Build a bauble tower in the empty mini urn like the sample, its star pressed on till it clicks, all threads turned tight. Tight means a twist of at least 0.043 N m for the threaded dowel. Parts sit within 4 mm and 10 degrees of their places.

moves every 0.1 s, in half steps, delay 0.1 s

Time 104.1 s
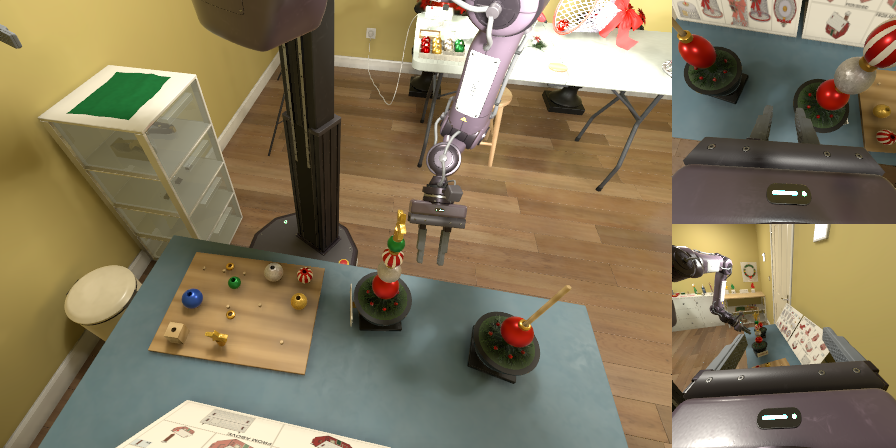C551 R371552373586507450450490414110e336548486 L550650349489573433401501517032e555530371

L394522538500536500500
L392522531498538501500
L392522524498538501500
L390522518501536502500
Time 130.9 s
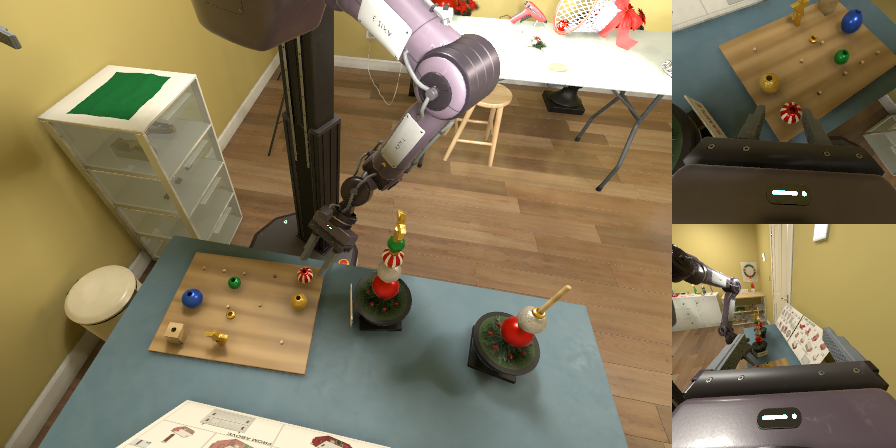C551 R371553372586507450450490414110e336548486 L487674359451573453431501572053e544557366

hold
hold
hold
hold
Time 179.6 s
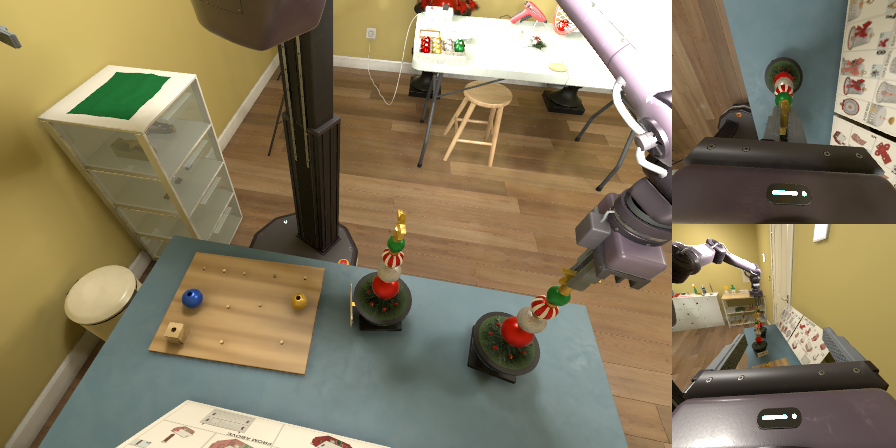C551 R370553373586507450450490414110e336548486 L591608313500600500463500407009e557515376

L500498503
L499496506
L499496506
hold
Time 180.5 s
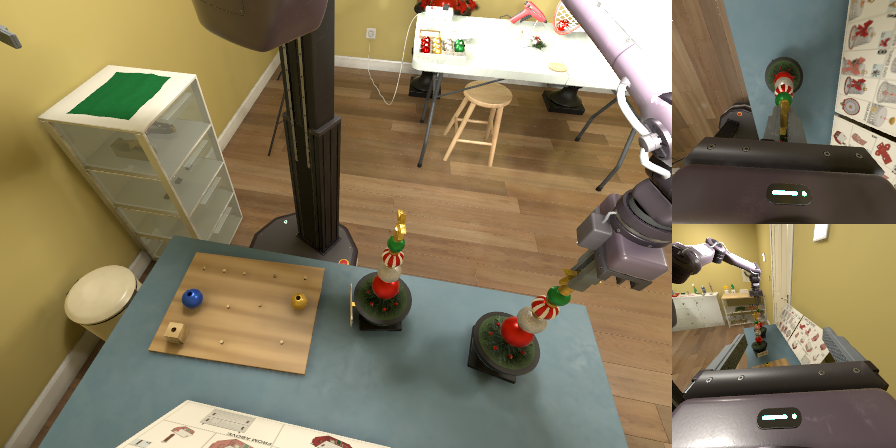C551 R371552372586507450450490414110e336548486 L591608313500600500463500407009e557514377

hold
hold
L500496503
L500484503
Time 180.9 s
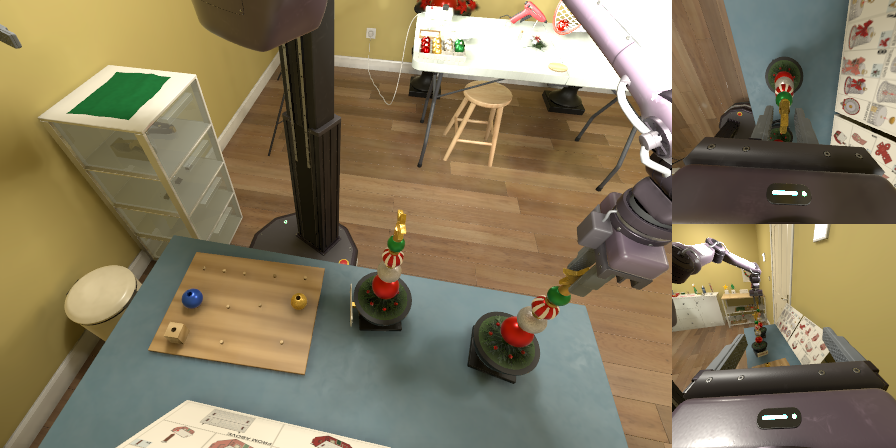C551 R371552373586507450450490414110e336548486 L591607313500600500463500407030e557514377

L501468504
L499448506
L496436508497500500500
L488444514494500499500
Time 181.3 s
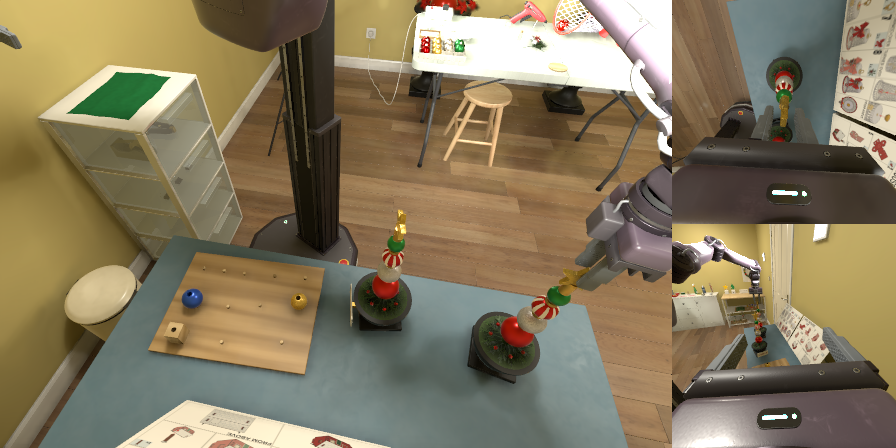C551 R371552372586507450450490414110e336548486 L592601313500600500463500407030e556511378

L479464522490500497500
L470482537484500495500
L458494548476500495500
L448498558471500494500
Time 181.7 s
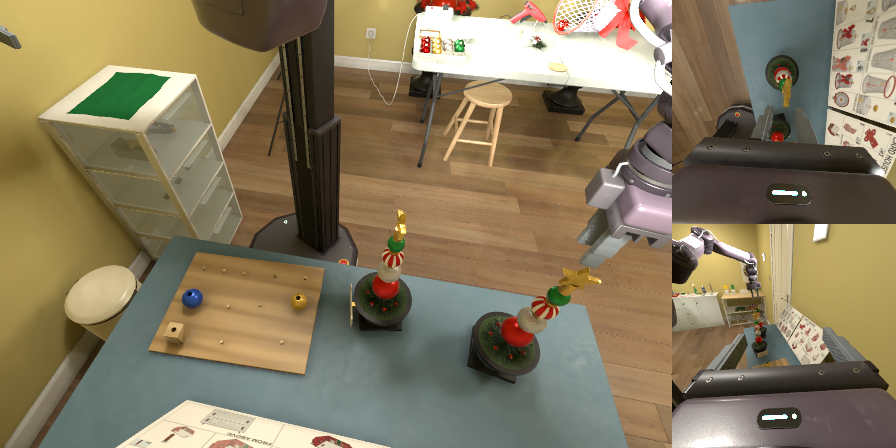C551 R371553372586507450450490414110e336548486 L587593317503600493463494407030e560503392

L440498563471500494500e521502635
L441498558472500496500
L451498545476500495500
L468498531485500496500e513560572
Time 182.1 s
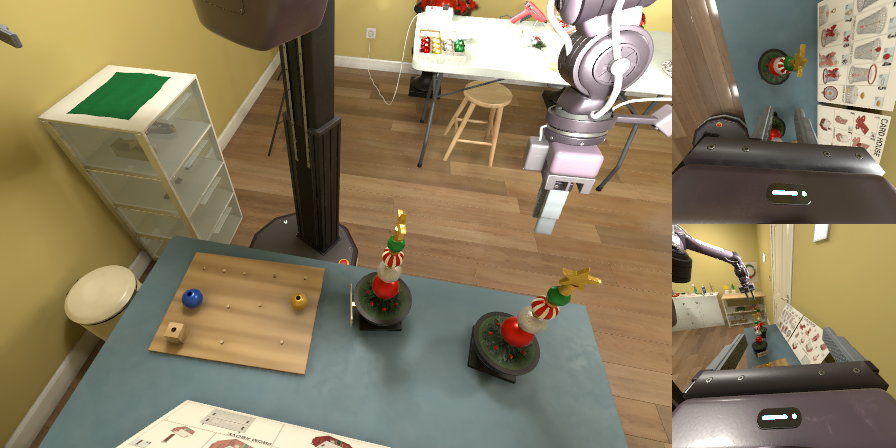C551 R371552373586507450450490414110e336548486 L576592330508595471463476410030e565502421

L481500519492500499500e526620556
L487502512496502501500e521634532
L494502509e509578509
hold
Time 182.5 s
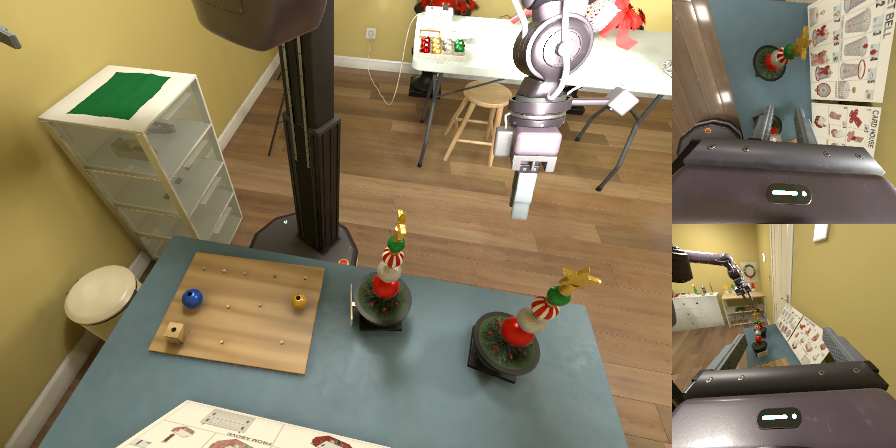C551 R371552373586507450450490414110e336548486 L570592334510592463462469413030e568522434

hold
hold
hold
hold
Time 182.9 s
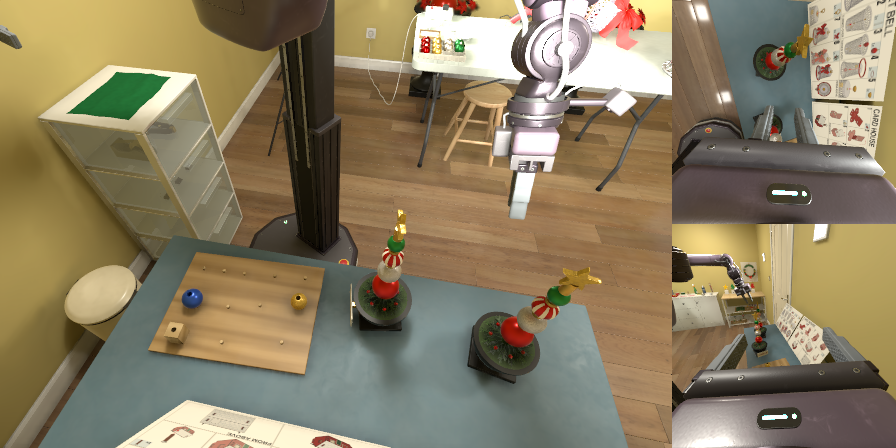C551 R371553372586507450450490414110e336548486 L570592334510592463462469413030e568525434

L503498500
hold
L500496503
hold
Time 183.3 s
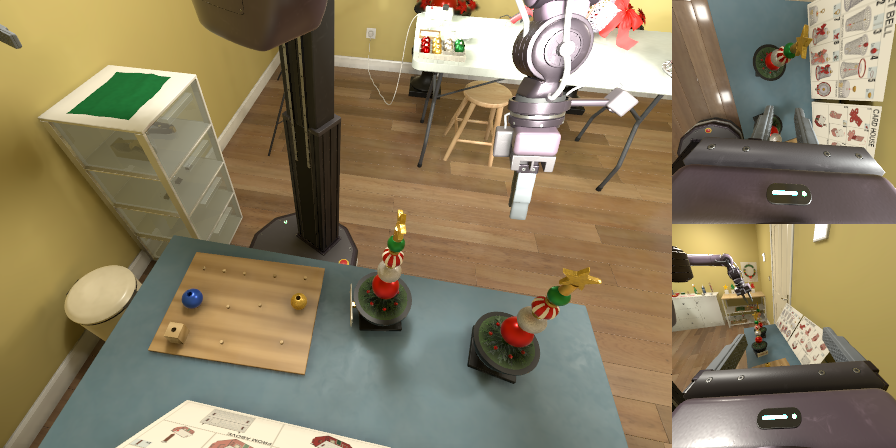C551 R371552372586507450450490414110e336548486 L570592334510592463462469413030e568525433

hold
hold
hold
hold
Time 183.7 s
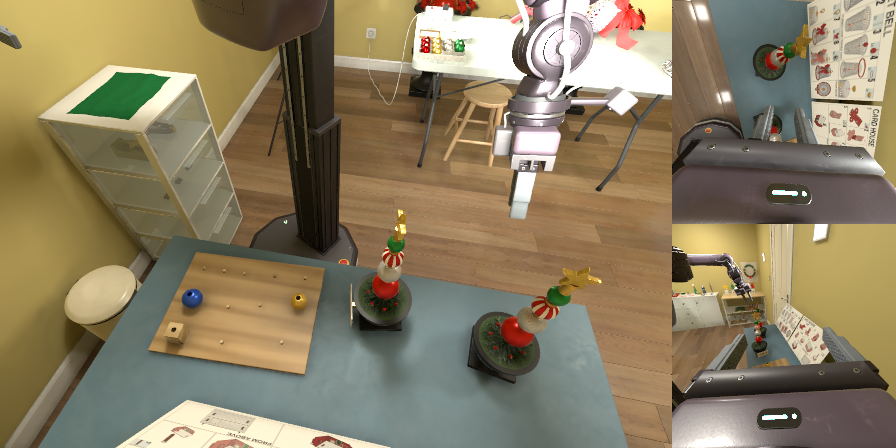C551 R371552372586507450450490414110e336548486 L570592334510592463462469413030e568525433

hold
hold
hold
hold
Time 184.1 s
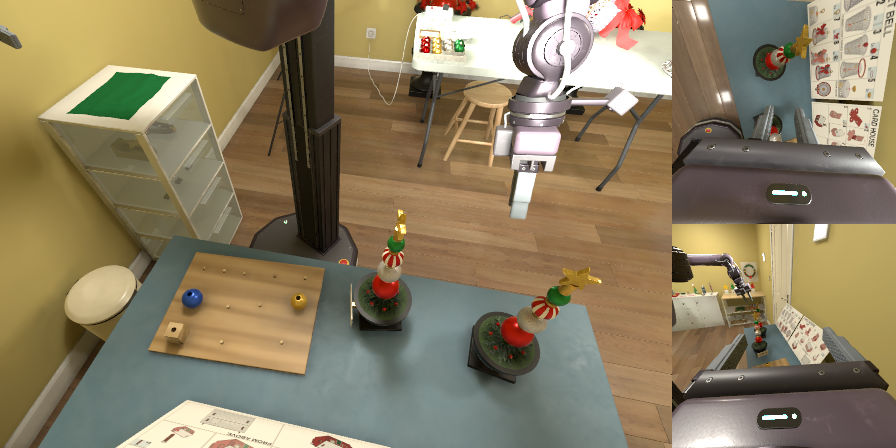C551 R371552372586507450450490414110e336548486 L570592334510592463462469413030e568525433

hold
hold
hold
hold
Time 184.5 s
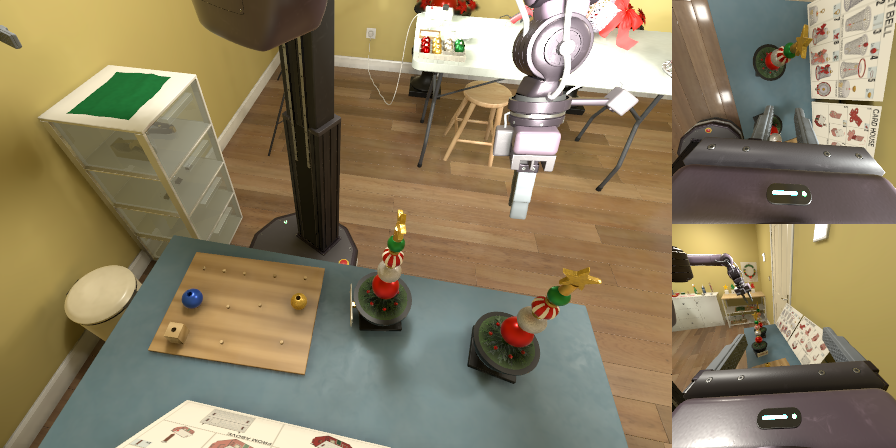C551 R371552372586507450450490414110e336548486 L570592334510592463462469413030e568525433

done
